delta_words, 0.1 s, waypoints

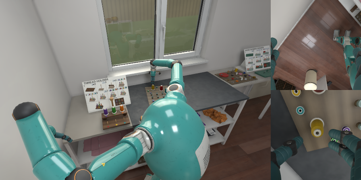R 153 788 1318, 0 100 0, -17 0 -99, 44, tips 0 -31 146, 12 30 146, -12 30 147. L -383 533 340, 0 100 0, 60 0 80, 126, tips 0 75 145, 12 -74 147, -12 -74 147. Base. Camera 892, -3 56 83, 100 6 0

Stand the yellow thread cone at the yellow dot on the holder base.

R right 1 down 27 near 2 open 1t500500500i500501500m500501500 L right 0 tipaway 0 B500500500
